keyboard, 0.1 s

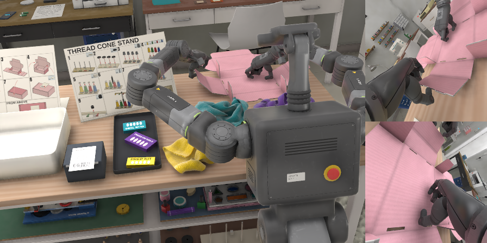R 298 857 1591, 3 98 18, -98 -1 20, 30, tips 16 16 107, 16 78 107, 6 44 74, -10 40 66, -21 39 59. L 30 779 1533, 3 96 28, -65 23 -72, 30, tips 16 -16 107, 16 -78 108, 6 -44 74, -10 -40 66, -22 -39 60. Base. Camera 856, -3 56 83, 100 5 0

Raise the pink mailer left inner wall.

R> z2 L> d3 r4 l1 x1
